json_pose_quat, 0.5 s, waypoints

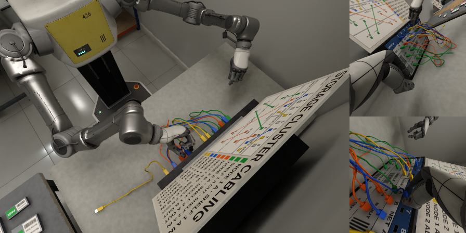R 749 17 267, 71 0 -71, 1 100 0, 9, tips 16 33 134, 17 68 136, 7 47 80, -11 43 71. L 621 420 191, 13 -21 -97, -66 71 -25, 14, tips 15 -29 134, 17 -71 136, 7 -47 80, -11 -43 71. Base. Camera 828 -102 941, -29 24 -93, 65 76 -1
{"right": {"position": [0.749, 0.017, 0.267], "rotation": [0.383, 0.003, 0.924, -0.001], "gripper": 0.009, "thumb": [0.016, 0.033, 0.134], "index": [0.017, 0.068, 0.136], "middle": [0.007, 0.047, 0.080], "ring": [-0.011, 0.043, 0.071]}, "left": {"position": [0.621, 0.420, 0.191], "rotation": [0.023, -0.361, 0.924, -0.124], "gripper": 0.014, "thumb": [0.015, -0.029, 0.134], "index": [0.017, -0.071, 0.136], "middle": [0.007, -0.047, 0.080], "ring": [-0.011, -0.043, 0.071]}, "base": [0.000, 0.000, 0.000]}

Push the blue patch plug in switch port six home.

{"right": {"position": [0.749, 0.016, 0.267], "rotation": [0.384, 0.003, 0.923, -0.001], "gripper": 0.001, "thumb": [0.017, 0.038, 0.134], "index": [0.018, 0.062, 0.136], "middle": [0.007, 0.046, 0.079]}, "left": {"gripper": 0.013, "thumb": [0.015, -0.030, 0.134], "index": [0.016, -0.071, 0.136], "middle": [0.006, -0.047, 0.080], "ring": [-0.011, -0.044, 0.071]}}
